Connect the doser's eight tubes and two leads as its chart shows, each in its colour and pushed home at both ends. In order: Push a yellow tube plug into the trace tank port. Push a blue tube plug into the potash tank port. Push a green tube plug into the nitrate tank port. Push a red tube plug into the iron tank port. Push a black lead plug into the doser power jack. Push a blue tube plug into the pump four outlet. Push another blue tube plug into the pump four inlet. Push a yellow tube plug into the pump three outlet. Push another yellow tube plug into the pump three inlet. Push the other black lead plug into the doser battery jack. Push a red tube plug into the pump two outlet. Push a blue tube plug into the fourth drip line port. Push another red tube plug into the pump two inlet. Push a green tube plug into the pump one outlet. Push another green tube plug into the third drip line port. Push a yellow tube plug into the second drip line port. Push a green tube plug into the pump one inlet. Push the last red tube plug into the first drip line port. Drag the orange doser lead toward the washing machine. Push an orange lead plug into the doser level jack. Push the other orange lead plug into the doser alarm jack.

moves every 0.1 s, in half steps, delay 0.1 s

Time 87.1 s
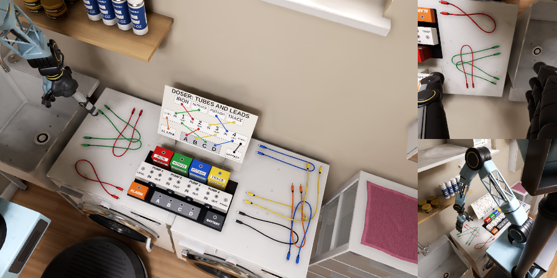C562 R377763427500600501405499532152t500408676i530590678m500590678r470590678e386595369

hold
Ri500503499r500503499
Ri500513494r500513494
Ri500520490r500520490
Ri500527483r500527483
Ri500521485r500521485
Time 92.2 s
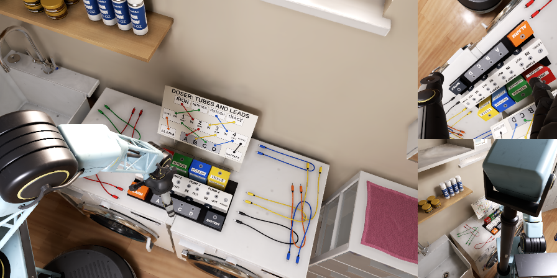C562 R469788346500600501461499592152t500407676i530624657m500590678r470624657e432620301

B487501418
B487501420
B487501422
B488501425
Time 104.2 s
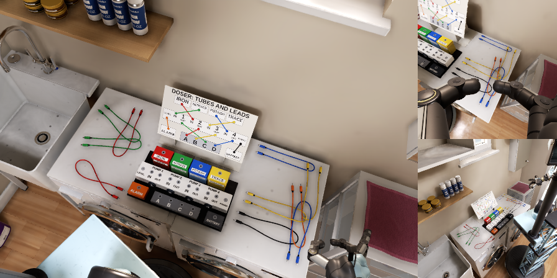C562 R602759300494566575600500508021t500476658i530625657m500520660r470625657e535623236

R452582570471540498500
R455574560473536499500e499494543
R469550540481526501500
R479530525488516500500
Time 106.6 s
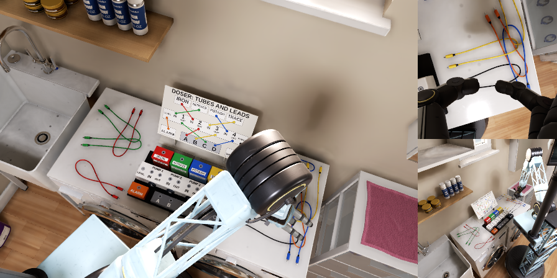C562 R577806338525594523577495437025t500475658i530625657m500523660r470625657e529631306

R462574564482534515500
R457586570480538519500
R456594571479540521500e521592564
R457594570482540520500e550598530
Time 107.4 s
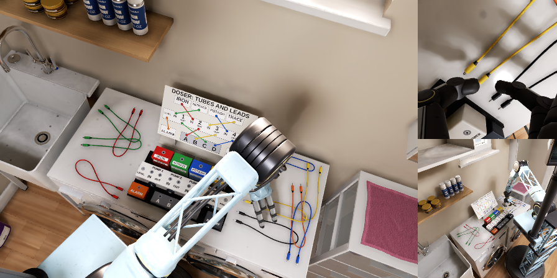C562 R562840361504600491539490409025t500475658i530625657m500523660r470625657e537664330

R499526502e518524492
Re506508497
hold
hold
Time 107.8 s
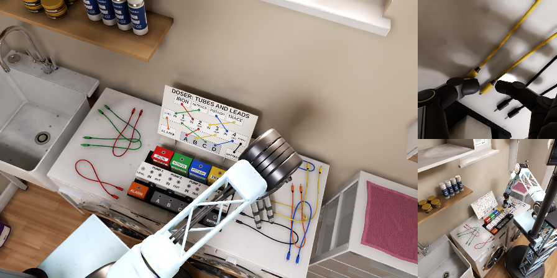C562 R562847361502600491538491408025t500475658i530625657m500523660r470625657e542671328

R499500497
R497502496
R494504494501500498500
R492504493
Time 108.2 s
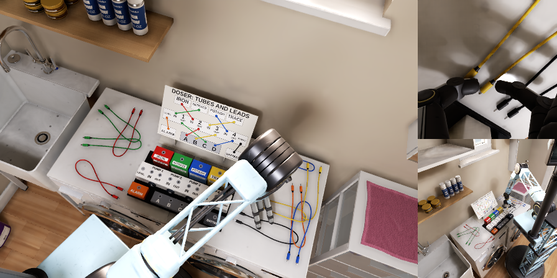C562 R562847361502600491538491408025t500475658i530625657m500523660r470625657e542671328

R490504492
R493504492501502498500
R493506492
R491506495
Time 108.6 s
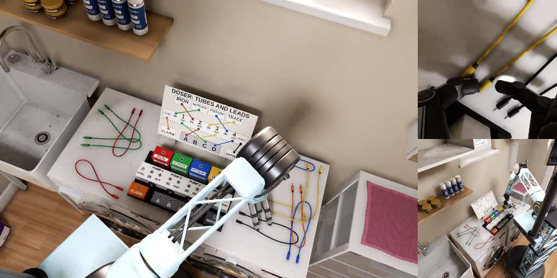C562 R560848360503600492537491408025t500475658i530625657m500523660r470625657e540671330

R493508496
R495510497
R495510497
R497506498
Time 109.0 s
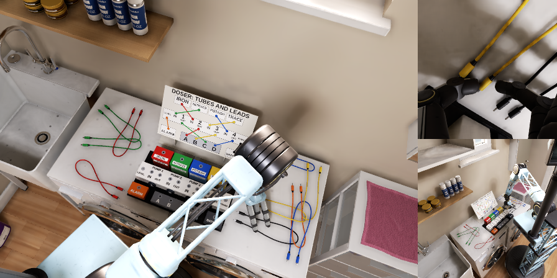C562 R558850359503600492537491407025t500475658i530625657m500523660r470625657e539672331

hold
R499502497
Rt500504500m500497500
Rt500505500m500495500
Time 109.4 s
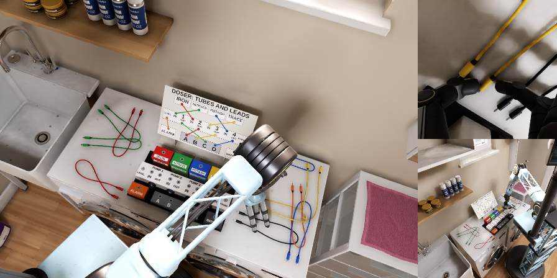C562 R558850359503600492537492407025t500475657i530625657m500523660r470625657e539672332

Rm500495500
Rt500503501m500495500
Rt500503501m500495500
Rm500495500
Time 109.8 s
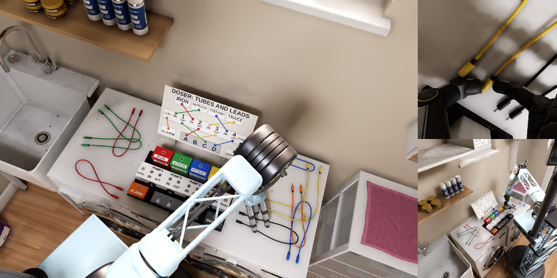C562 R558850358503600492537492407014t500480657i530625657m500517660r470625657e539672332

Rt500503500m500498500
Rt500501499i500499501m500497498r500499501
Ri500496503m500496497r500496503
Rt500502499i500495505m500494498r500495505
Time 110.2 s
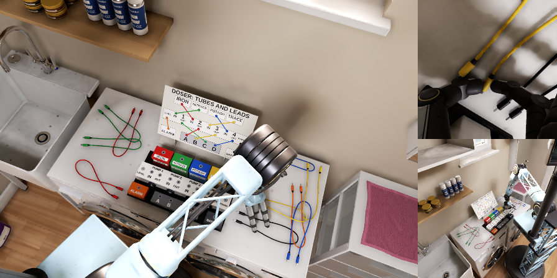C562 R558851358503600492537492407009t500482657i530624657m500514660r470624657e539672332

Ri500495504m500496499r500495504
Rt500503499i500495504m500496499r500495504
R500498500t500504499i500498501m500495498r500498501
R500494500i500503498m500494497r500503498
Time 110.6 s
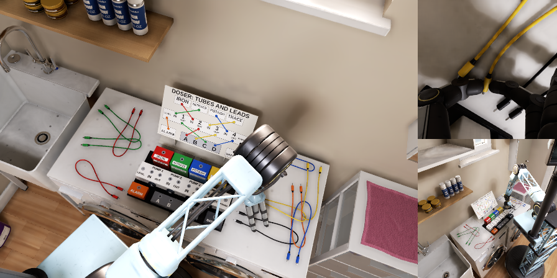C562 R558851358503600492537491407007t500482657i530616664m500512659r470616664e539672332

R500492500t500504499i500505496m500493497r500505496
R500490500t500505498i500504497m500492496r500504497
R500488500i500502498m500492496r500502498
R500486500t500506497m500491495r500501499
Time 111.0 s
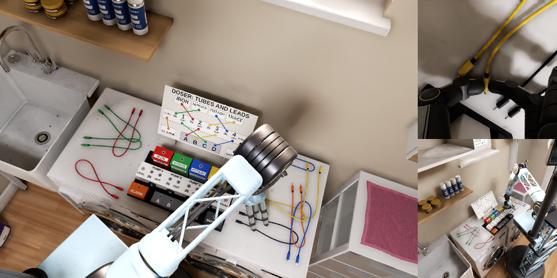C562 R558849358503600492537491407004t500484657i530616665m500511659r470616665e539671331

R500488500i500500499m500490495
R500488500t500507496i500496503m500489494r500497502
R500488500i500493505m500488493r500496503
R500488500t500508496i500492505m500487493r500495503
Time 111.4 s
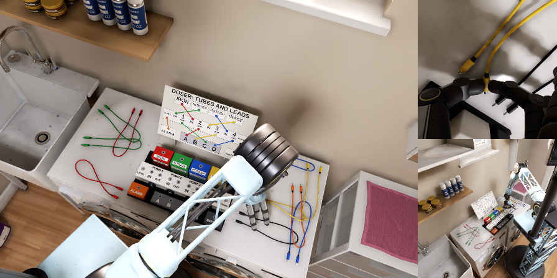C562 R558847358503600492537491407004t500484657i530616664m500511660r470616664e539669330

Ri500495503r500496503
Rt500509495i500496502m500486492r500496503
Rt500510495m500485491r500495503
Ri500497502m500484491r500498501
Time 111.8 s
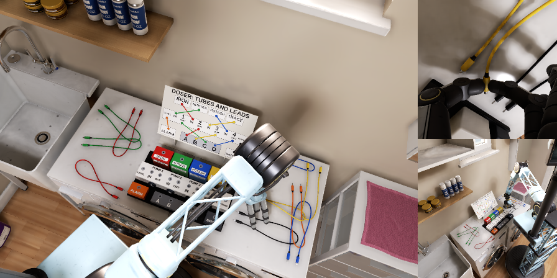C562 R558845358503600492537491407003t500484658i530607670m500511660r470610669e539667330

Rt500511494i500497502m500483490r500498501
R499500497i500497502m500482489r500497502
R505502487
R510506474499500502500t500512493i500497501m500481488r500496502
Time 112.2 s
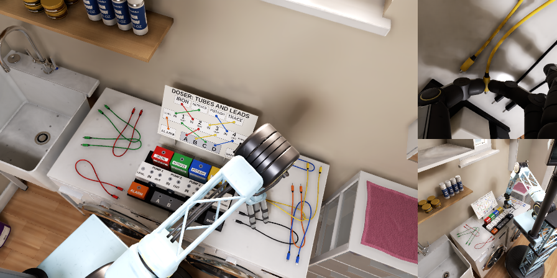C562 R558845357503600492537491407003t500484658i530604672m500511660r470605671e539667329

R515510465498500503500i500497501m500480487
R516514463498500503500
R510520474t500513492i500498501m500479486r500496502
R505524487499500502500
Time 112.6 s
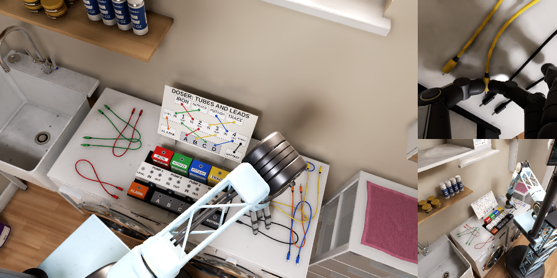C562 R561848351501600491537491408003t500484658i530601673m500511660r470603672e543669325

R502516497t500514492i500497502m500478485r500496502
Rt500514491i500497502m500477484r500497501
Ri500496502m500476484r500496502
hold
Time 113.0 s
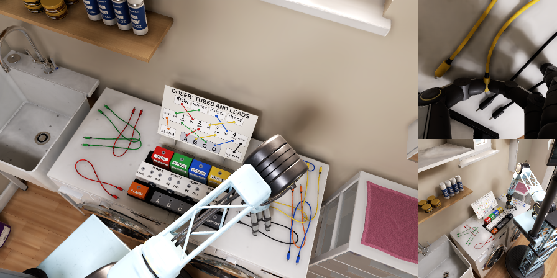C562 R561850350501599490537490408003t500485658i530600674m500511660r470599674e544672325

Rt500511493m500481488
Rt500504498i500499501m500493496r500499500
Rt500499500i500501500m500501500r500501499
hold
Rt500499500m500501500
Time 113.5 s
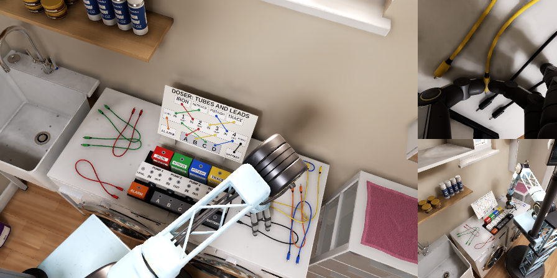C562 R561850350501599490537490408004t500484658i530600674m500511660r470598674e544672325

Rt500498500m500501500
Rt500496500i500499500m500503500
Rt500494500i500506497m500507500r500508496
R498502499i500508495r500511494
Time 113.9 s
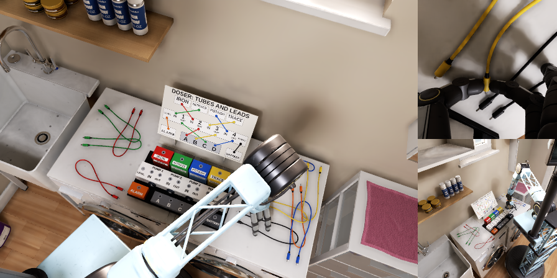C562 R561850350501599490537490408008t500482658i530601673m500513660r470599674e544672325

Rt500498500i500516490m500503500r500520487
R500498500t500500501i500518487r500517488
R503490502r500512491
R507482504t500501500i500508493r500506495
